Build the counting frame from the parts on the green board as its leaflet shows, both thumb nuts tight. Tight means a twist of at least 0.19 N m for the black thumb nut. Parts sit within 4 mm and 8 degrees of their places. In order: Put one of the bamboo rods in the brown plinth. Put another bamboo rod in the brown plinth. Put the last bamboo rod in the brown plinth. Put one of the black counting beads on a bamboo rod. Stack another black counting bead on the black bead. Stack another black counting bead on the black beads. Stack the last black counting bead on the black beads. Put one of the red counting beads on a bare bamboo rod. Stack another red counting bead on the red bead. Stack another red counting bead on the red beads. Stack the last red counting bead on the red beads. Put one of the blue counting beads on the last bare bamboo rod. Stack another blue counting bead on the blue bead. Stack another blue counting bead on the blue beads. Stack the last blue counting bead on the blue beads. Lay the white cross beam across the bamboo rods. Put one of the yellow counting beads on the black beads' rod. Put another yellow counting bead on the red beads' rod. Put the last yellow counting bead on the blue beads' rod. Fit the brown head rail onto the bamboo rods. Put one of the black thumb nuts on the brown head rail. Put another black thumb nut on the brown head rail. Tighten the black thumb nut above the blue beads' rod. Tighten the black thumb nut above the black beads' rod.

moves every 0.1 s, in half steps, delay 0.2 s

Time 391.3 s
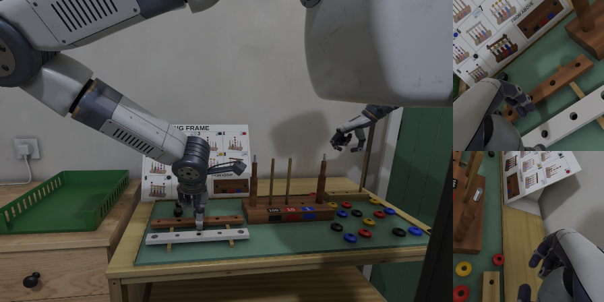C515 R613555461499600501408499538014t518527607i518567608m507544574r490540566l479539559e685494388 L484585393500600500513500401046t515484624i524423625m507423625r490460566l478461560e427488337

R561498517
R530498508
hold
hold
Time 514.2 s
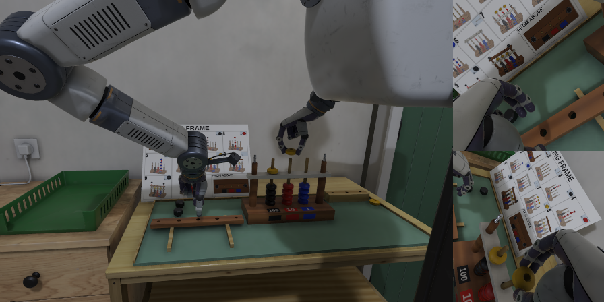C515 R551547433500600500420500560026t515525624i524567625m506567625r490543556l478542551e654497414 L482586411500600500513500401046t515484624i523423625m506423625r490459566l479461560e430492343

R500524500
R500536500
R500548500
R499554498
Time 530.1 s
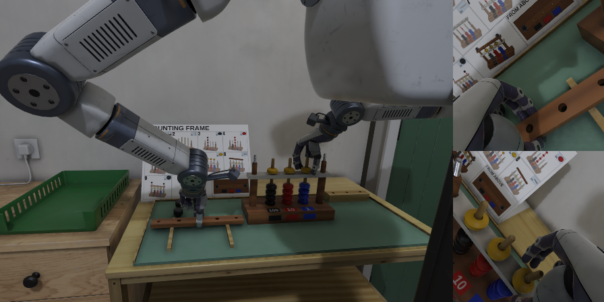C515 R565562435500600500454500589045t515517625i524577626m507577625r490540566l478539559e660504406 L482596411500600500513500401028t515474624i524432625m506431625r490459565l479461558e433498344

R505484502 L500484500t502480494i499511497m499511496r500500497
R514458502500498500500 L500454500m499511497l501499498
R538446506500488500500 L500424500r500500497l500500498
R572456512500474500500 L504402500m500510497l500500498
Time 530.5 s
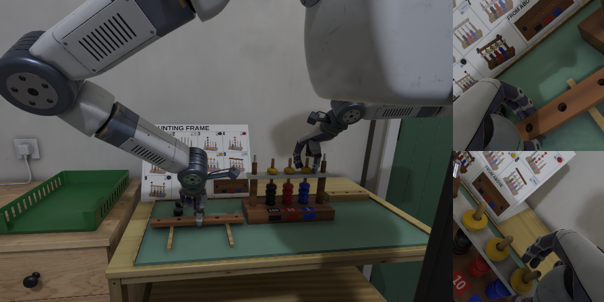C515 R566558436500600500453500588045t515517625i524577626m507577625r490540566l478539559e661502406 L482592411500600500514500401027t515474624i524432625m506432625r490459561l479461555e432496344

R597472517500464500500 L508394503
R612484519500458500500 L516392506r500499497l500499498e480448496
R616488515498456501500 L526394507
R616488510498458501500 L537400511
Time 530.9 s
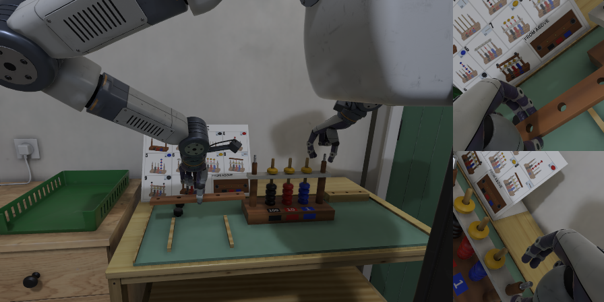C515 R583552438500600500435500576045t515517625i524577626m507577625r490540566l478539559e679489399 L483572412500600501514500401027t515474624i524432625m506432625r490459558l479460553e427486341

R613484503500458500500 L550410516
R609482492500460500500 L563422521r499499499l500499499
R599482485500462500500 L576434523
R586484481498466501500 L589446528e536538587
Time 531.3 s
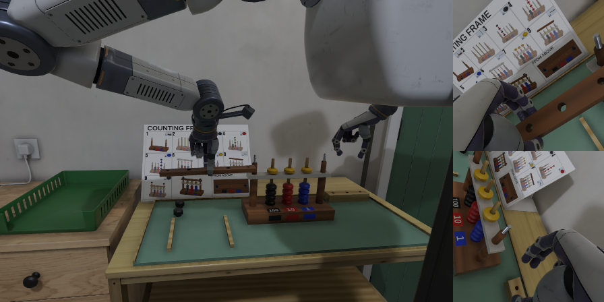C515 R606549439500600500416500554045t515517625i524577626m507577625r490540566l478539559e693474386 L493554415500600500514500401027t515474624i524432625m506432625r490458557l479459552e427484346

R562486481498474501500 L597460531e549544601
R531494490 L601472534
R508498498500494500500 L601482534
L602488533
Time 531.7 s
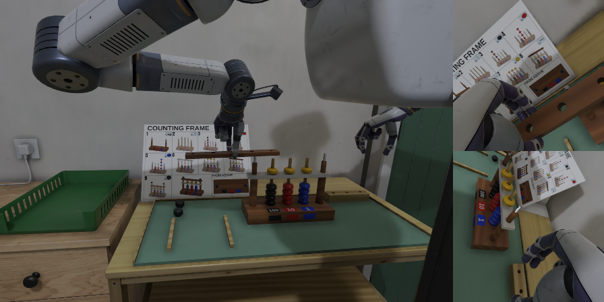C515 R619546436500600500408500539045t515517625i524577626m507577625r490540566l478539559e698469376 L511545420500600500513500401027t515474624i524432625m506432625r490458556l478459551e437493365

L602490533e588538591
L607492533e595530587
L605492534e597524577
L604492532e599520568
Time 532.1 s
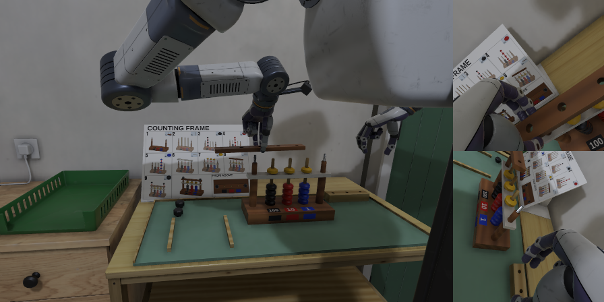C515 R619546436500600500407500538045t515517625i524577626m507577625r490540566l478539559e698469376 L529543426500600500513500401027t515474624i524432625m506432625r490458556l478459551e449500379

L591500527e588516553
R499500498 L565518520t503479494r500499500
L537526511
hold
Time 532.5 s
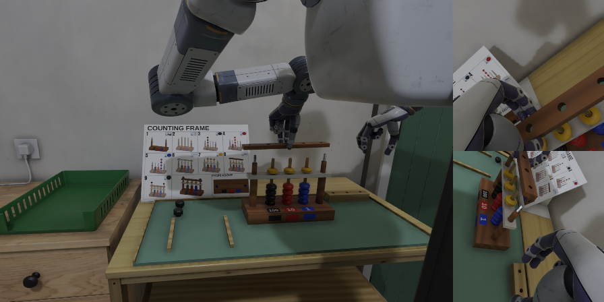C515 R619546436500600500407500538045t515517625i524577626m507577625r490540566l478539559e698469376 L549542432500600500513500401027t515474624i524432625m506432625r490458556l478459551e469504393

hold
hold
L500500500
hold
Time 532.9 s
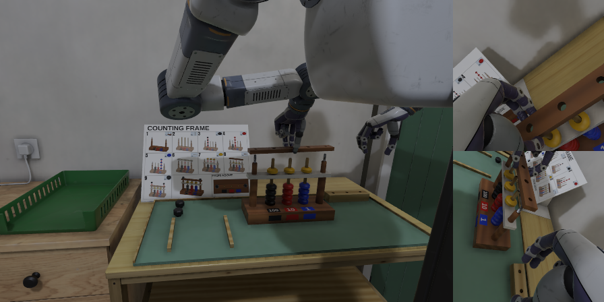C515 R619546436500600500407500538045t515517625i524577626m507577625r490540566l478539559e698469376 L552545433500600500513500401027t516474624i524432625m506432625r490457556l478459551e473506394

hold
L500506500499502503500
L498512501498502505500
L498514501
L501512502
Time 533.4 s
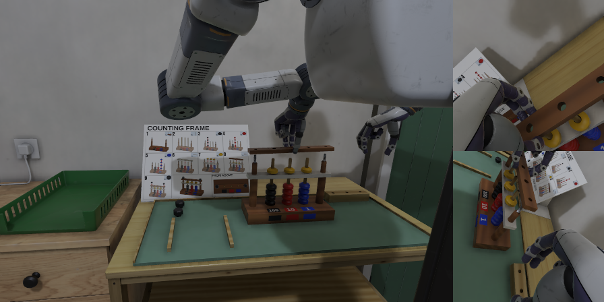C515 R619546436500600500407500538045t515517625i524577626m507577625r490540566l478539559e698469376 L552546433499600500513500401027t516474624i524432625m506432625r490457556l478459551e474506394

L502510499
L500510500
hold
L500504500
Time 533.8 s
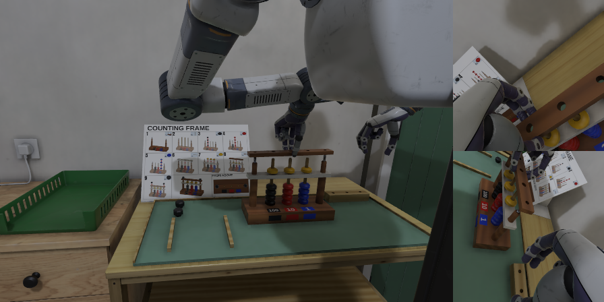C515 R619546436500600500407500538045t515517625i524577626m507577625r490540566l478539559e698469376 L552549433498600499513500401027t516474624i524432625m506432625r490457556l478459551e474507394

hold
hold
hold
L500490500
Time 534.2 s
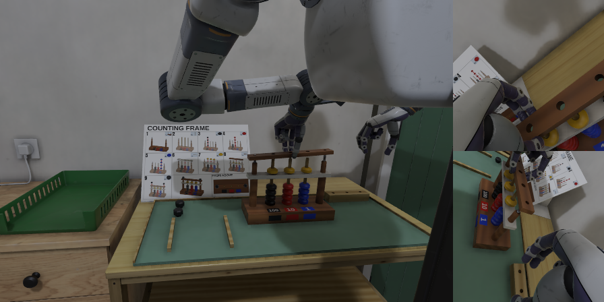C515 R619546436500600500407500538045t515517625i524577626m507577625r490540566l478539559e698469376 L552549433498600499513500401027t516474624i524432625m506432625r490457556l478459551e474507394

L500482500
L500484500
L500492500
hold
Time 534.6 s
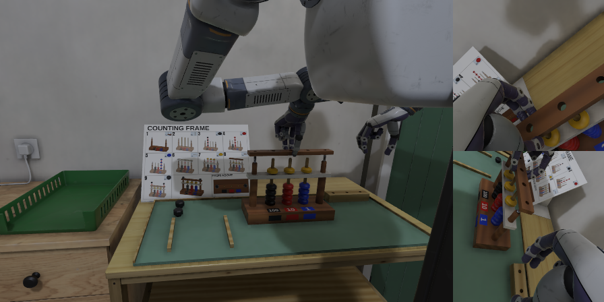C515 R619546436500600500407500538045t515517625i524577626m507577625r490540566l478539559e698469376 L552547433498600499513500401027t516474624i524432625m506432625r490457556l478459551e474507394

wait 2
L500500500501500502500
L500502500
L500506500
L500510500
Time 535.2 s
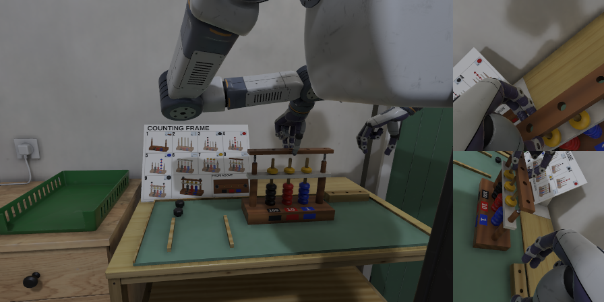C515 R619546436500600500407500538045t515517625i524577626m507577625r490540566l478539559e698469376 L552547433497600499513500401027t516474624i524432625m506432625r490457556l478459551e474506394

L500512500
L500510500
L500506500
hold
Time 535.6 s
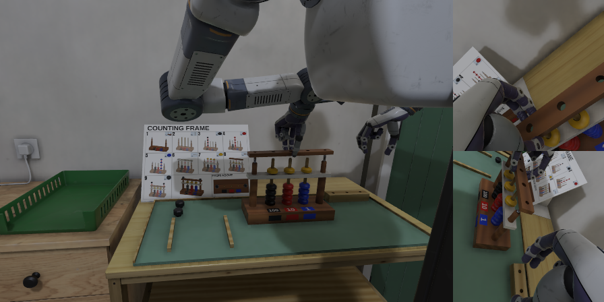C515 R619546436500600500407500538045t515517625i524577626m507577625r490540566l478539559e698469376 L552549433497600500513500401027t516474624i524432625m506432625r490457556l478459551e474507394

hold
L500490500
L500482500
L500484500
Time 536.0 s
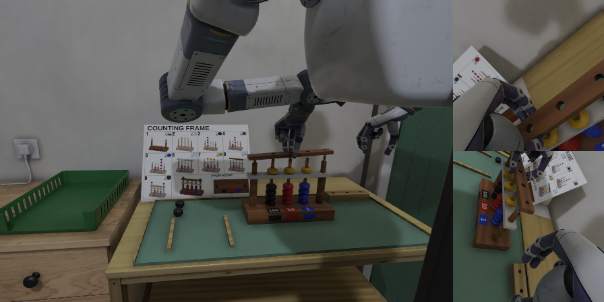C515 R619546436500600500407500538045t515517625i524577626m507577625r490540566l478539559e698469376 L552549433497600500513500401027t516474624i524432625m506432625r490457556l478459551e474507394

hold
hold
hold
hold
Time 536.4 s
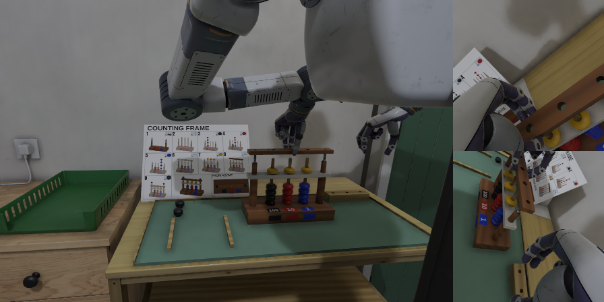C515 R619546436500600500407500538045t515517625i524577626m507577625r490540566l478539559e698469376 L552547433497600500513500401027t516474624i524432625m506432625r490457556l478459551e474507394

L500502500
L500506500
L500510500
L500510500e497498499
L500510500e496498500
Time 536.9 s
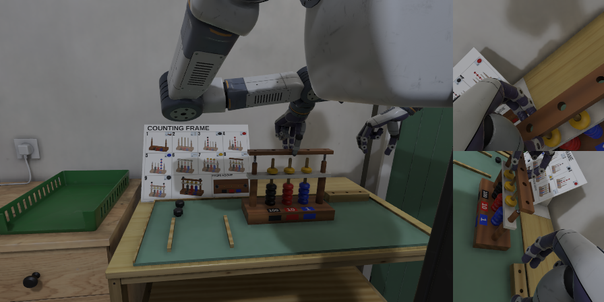C515 R619546436500600500407500538045t515517625i524577626m507577625r490540566l478539559e698469376 L552548433497600500513500401027t516474624i524432625m506432625r490457556l478459551e474507394

L500506500
hold
hold
L500490500
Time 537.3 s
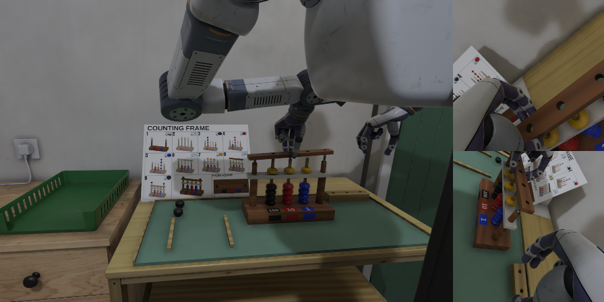C515 R619546436500600500407500538045t515517625i524577626m507577625r490540566l478539559e698469376 L552549433497600500513500401027t516474624i524432625m506432625r490457556l478459551e474507394

L500482500
L500484500
hold
hold
hold
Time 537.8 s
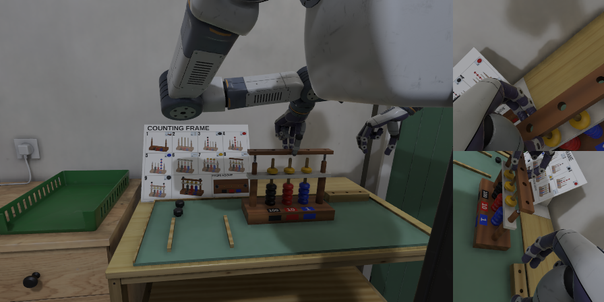C515 R619546436500600500407500538045t515517625i524577626m507577625r490540566l478539559e698469376 L552547433497600500513500401027t516474624i524432625m506432625r490457556l478459551e474506394

L500500500
L500502500
L500506500t501480494m500511495
L500510500
L500510500
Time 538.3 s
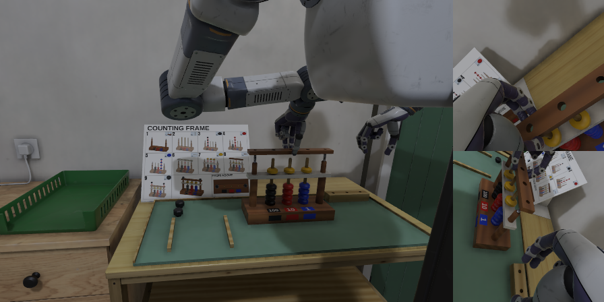C515 R619546436500600500407500538045t515517625i524577626m507577625r490540566l478539559e698469376 L552547433497600500513500401027t516474624i524432625m507432625r490457556l478459551e474506394

L500510500
hold
L500504500
hold
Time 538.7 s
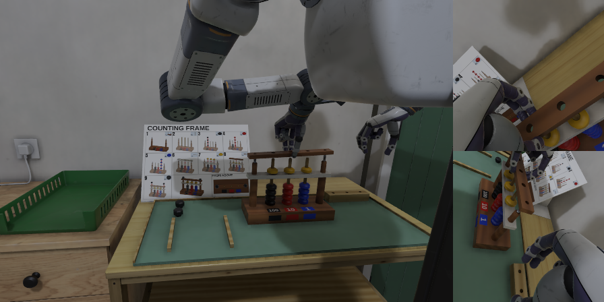C515 R619546436500600500407500538045t515517625i524577626m507577625r490540566l478539559e698469376 L552549433497600500513500401027t516474624i524432625m507432625r490457556l478459551e474507394

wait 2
L500490500
L500482500
L500484500
hold
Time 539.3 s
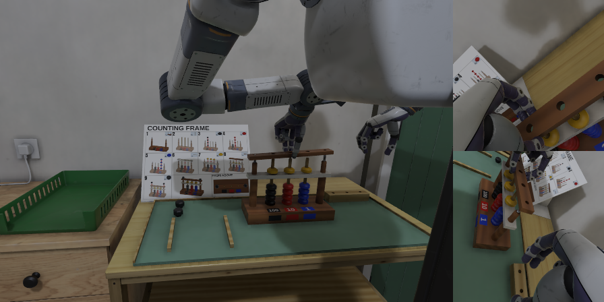C515 R619546436500600500407500538045t515517625i524577626m507577625r490540566l478539559e698469376 L552548433497600500513500401027t516474624i524432625m507432625r490457556l478459551e474507394

hold
hold
L500500500499500498500
L500502500500500496500
L500506500
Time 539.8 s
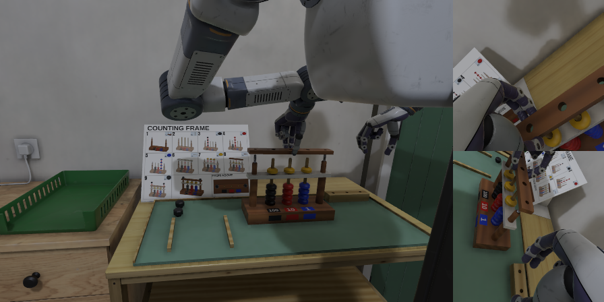C515 R619546436500600500407500538045t515517625i524577626m507577625r490540566l478539559e698469376 L552547433497600499513500401027t516474624i524432625m507432624r490457556l478459551e474506394

L500508500
L500512500
L500512500
hold
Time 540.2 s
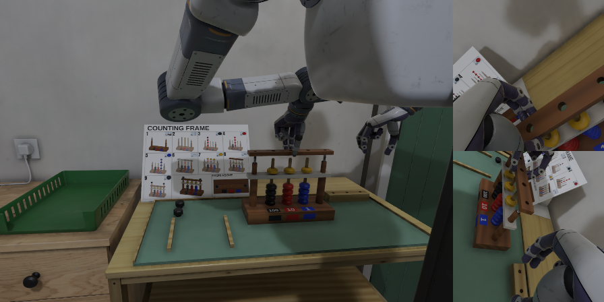C515 R619546436500600500407500538045t515517625i524577626m507577625r490540566l478539559e698469376 L552548433499600500513500401027t516474624i524432625m507433624r490457556l478459551e474507393

hold
hold
L500490500
L500482500
L500484500t502479494i498510498m499510497
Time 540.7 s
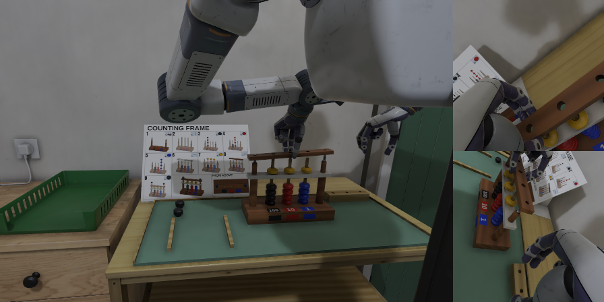C515 R619546436500600500407500538045t515517625i524577626m507577625r490540566l478539559e698469376 L552549433499600500513500401027t516474624i524432625m507432624r490457556l478459551e473508393

hold
hold
hold
L499500498500502500500e495492503
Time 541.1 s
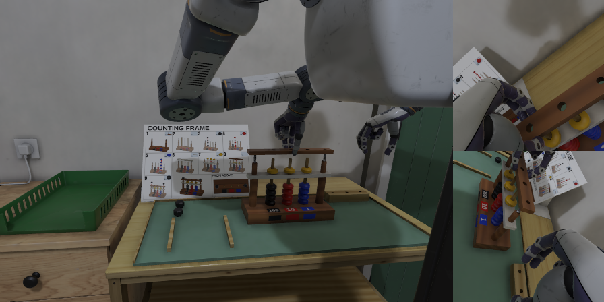C515 R619546436500600500407500538045t515517625i524577626m507577625r490540566l478539559e698469376 L552547433499600500513500401027t516474624i523432625m507432625r490457556l478459551e474507394

L500498496501504497500
hold
hold
hold
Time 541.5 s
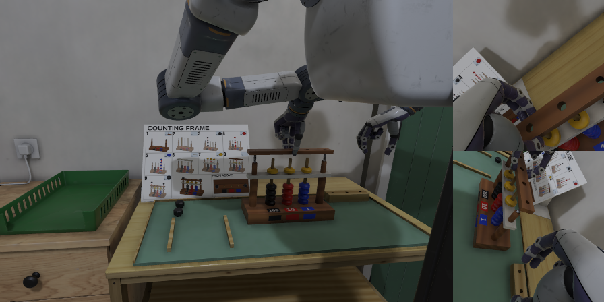C515 R619546436500600500407500538045t515517625i524577626m507577625r490540566l478539559e698469376 L552547433500600500511500401027t516474624i523432625m507432625r490457556l478459551e472506393

L501502502
L500504500
L500506500
L500508500
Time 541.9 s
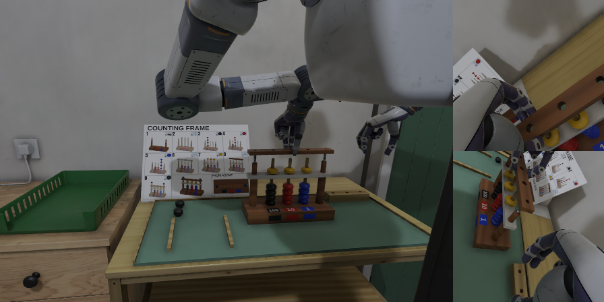C515 R619546436500600500407500538045t515517625i524577626m507577625r490540566l478539559e698469376 L552547433500600500511500401027t516474624i523432625m507432625r490457556l478459551e472506393

L500508500
L502508499
L500506500t501480494i499511497m499510496
hold
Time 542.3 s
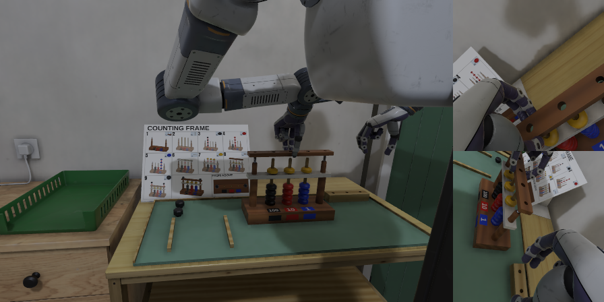C515 R619546436500600500407500538045t515517625i524577626m507577625r490540566l478539559e698469376 L552549433500600500511500401027t516474624i523432625m507432625r490457556l478459551e472507393

hold
hold
L500506500500502500500
L500514500
L499518498
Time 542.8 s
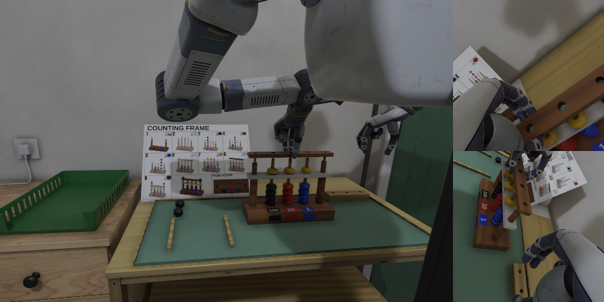C515 R619546436500600500407500538045t515517625i524577626m507577625r490540566l478539559e698469376 L552549433500600500511500401027t516474624i523432625m506432625r490457556l478459551e472507393

L499518498t500485496i499508498m500508497
L500516500t500495499i500503499m500503499
L500512500t500501500i500499500m500499500
L500506500t500503500i500497500m500497500
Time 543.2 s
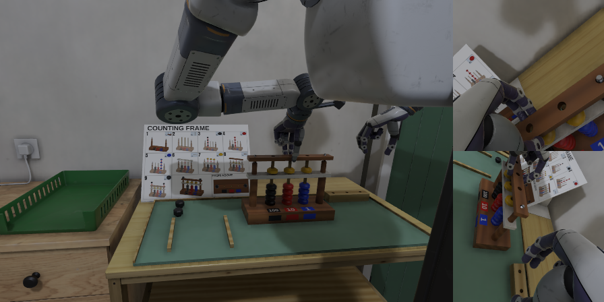C515 R619546436500600500407500538045t515517625i524577626m507577625r490540566l478539559e698469376 L552552433500600500510500400027t516474624i523432625m506432625r490457556l478459551e472508392

Lt500504500i500495500m500495500
L500502500t500508500i500491500m500491500r500501502l500500503
Lt499507500i500494500m500493500r500502506l500501503
Lt499504500r500501504l501502506
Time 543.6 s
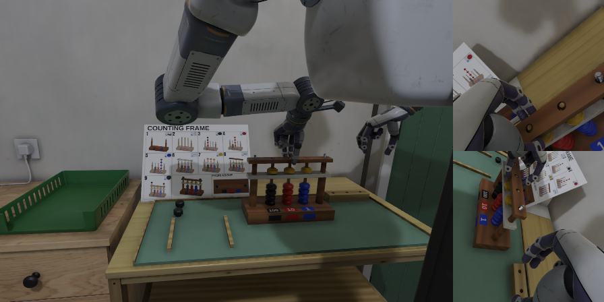C515 R619546436500600500407500538045t515517625i524577626m507577625r490540566l478539559e698469376 L552554433500600500510500400033t516477624i523429625m506429625r490457556l478459551e472509391

hold
L496488500t500495500i500501500m500501500r500501505l501501505
L485464501499502498500t500488499i500505500m500505500r500501503l500500501
L457454503499508498500t500496500i500502500m500501500r500501504l500500502e451466495
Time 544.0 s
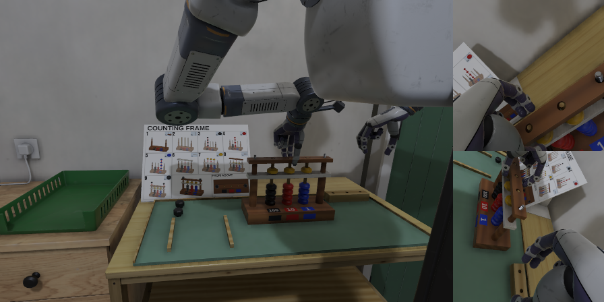C515 R619546436500600500407500538045t515517625i524577626m507577625r490540566l478539559e698469376 L552554433500600500510500401046t515484624i524423625m506422625r490459561l479461557e472509391

L421462503500514500500t500503500m500501500e414454475
L394474502500520500500e392448450
L385482502500522500500e389446431
L383492501500522500500e395446420
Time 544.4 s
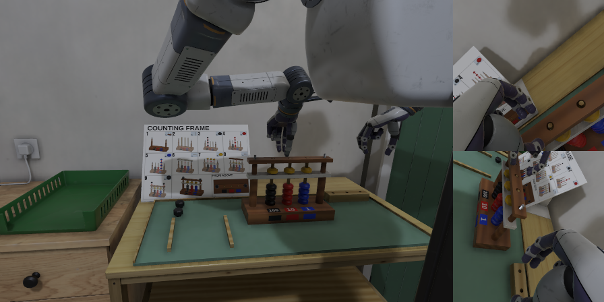C515 R619546436500600500407500538045t515517625i524577626m507577625r490540566l478539559e698469376 L544547433501600500505500400038t515478624i524425625m506425625r490460566l479461559e463503389

L385502500500522500500e406446412
L387518497500522500500e418448409
L391534495500522500500
L395554491500522500500
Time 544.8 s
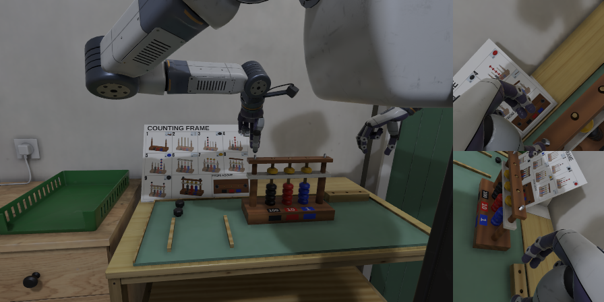C515 R619546436500600500407500538045t515517625i524577626m507577625r490540566l478539559e698469376 L518545434500600500488500401041t515481624i524425625m506425625r490460566l479461560e438490370

L402566490500522500500
L408574489500522500500
L412574489500520500500
L412578487500520500500
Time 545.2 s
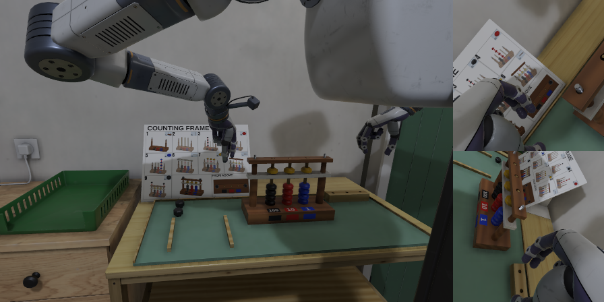C515 R619546436500600500407500538045t515517625i524577626m507577625r490540566l478539559e698469376 L497556432500600500472500404042t515481624i524425625m506425625r490460566l479461560e430484355

L412578489500522500500
L419574488500520500500
L424566490500518500500
L434558492502516499500e501482520
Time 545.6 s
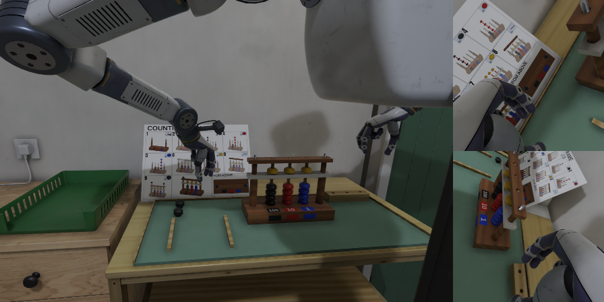C515 R619546436500600500407500538045t515517625i524577626m507577625r490540566l478539559e698469376 L482570430500600499460499408042t515481624i524425625m506425625r490460566l479461560e428482350

L442550495502514499500e503488525
L447542497501512502500e504508509
L462532496501510502500
L480518496
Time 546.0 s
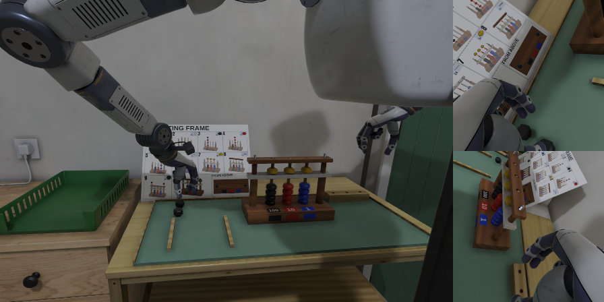C515 R619546436500600500407500538045t515517625i524577626m507577625r490540566l478539559e698469376 L468582428500600500450500413042t515481624i524425625m506425625r490460566l479461560e428480353

hold
hold
hold
hold
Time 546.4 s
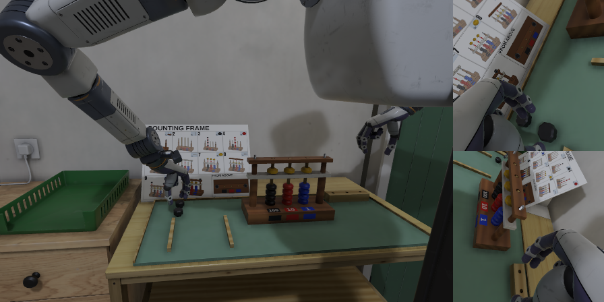C515 R619546436500600500407500538045t515517625i524577626m507577625r490540566l478539559e698469376 L463586427500600500446500416042t515481624i524425625m506425625r490460566l479461560e428483352

L502520499
L502540499
L501554497t500495500i500502500m500502500r500500499l500500499
L500550500t500496500i500504500m500504500r500499500l501500500
